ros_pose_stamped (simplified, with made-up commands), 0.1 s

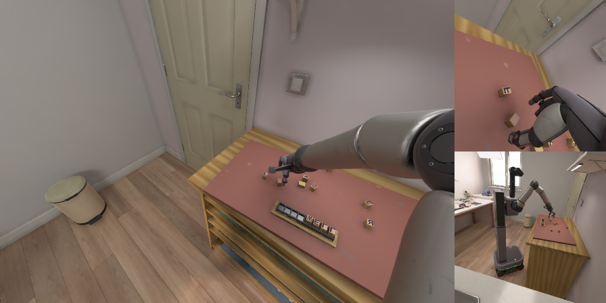R 533 -204 922, 0 0 -100, 100 -8 0, 39, tips 13 4 104, 13 75 105, 5 37 62, -8 33 55. Base. Head 0 40. Camera 136 -1 1373, 76 0 -64, 0 -100 0
pose: {position: {x: 0.5331, y: -0.2045, z: 0.9219}, orientation: {x: -0.736, y: -0.677, z: 0.000, w: 0.001}}
gripper: {position: 0.0392}
thumb: {thumb_x: 0.0130, thumb_y: 0.0040, thumb_z: 0.1043}
index: {index_x: 0.0128, index_y: 0.0747, index_z: 0.1051}
middle: {middle_x: 0.0053, middle_y: 0.0368, middle_z: 0.0620}
ring: {ring_x: -0.0082, ring_y: 0.0334, ring_z: 0.0551}
base: {forward: 0.0000, left: 0.0000, turn_left: 0.000}
head: {pan: 0.000, tilt: 0.699}

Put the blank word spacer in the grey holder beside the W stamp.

pose: {position: {x: 0.5342, y: -0.2041, z: 0.9213}, orientation: {x: -0.741, y: -0.671, z: -0.002, w: 0.000}}
gripper: {position: 0.0390}
thumb: {thumb_x: 0.0131, thumb_y: 0.0040, thumb_z: 0.1043}
index: {index_x: 0.0129, index_y: 0.0745, index_z: 0.1049}
middle: {middle_x: 0.0053, middle_y: 0.0369, middle_z: 0.0613}
ring: {ring_x: -0.0082, ring_y: 0.0337, ring_z: 0.0543}
head: {pan: 0.001, tilt: 0.700}
